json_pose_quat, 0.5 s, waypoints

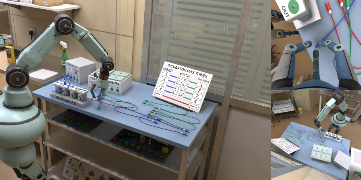R 428 -143 84, -12 26 -96, 78 -57 -25, 26, tips 0 -21 146, 18 10 147, -18 11 147. Base. Camera -603 -1427 897, 67 62 -42, 69 -72 5
{"arm": {"position": [0.428, -0.143, 0.084], "rotation": [0.144, -0.887, -0.439, -0.006], "gripper": 0.026, "thumb": [0.000, -0.021, 0.146], "index": [0.018, 0.010, 0.147], "middle": [-0.018, 0.011, 0.147]}, "base": [0.000, 0.000, 0.000]}

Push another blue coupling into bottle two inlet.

{"arm": {"position": [0.432, -0.142, 0.076], "rotation": [0.106, -0.738, -0.664, 0.046], "middle": [-0.019, 0.011, 0.146]}}
